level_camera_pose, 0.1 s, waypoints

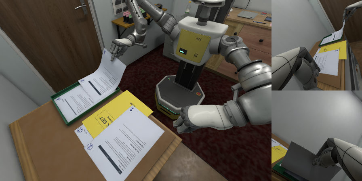R -145 413 596, -54 67 -50, -50 -74 -45, 0, tips 18 45 136, 18 59 137, 7 48 68, -11 47 60. L 142 405 179, -24 97 2, 97 24 -8, 0, tips 23 -48 87, 19 -52 134, 6 -47 80, -11 -43 72. Base. Camera 556, -3 76 65, 100 4 0
R464603399446567450450426455000t500500500i500500500m500500500r500500500 L536601295476597502597524492000t500500500i500500500m500500500r500500500 B500500500

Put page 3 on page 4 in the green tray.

R454617390453577457443436448000t502515495i503484494r500499500 L536601294t500500501i500499500
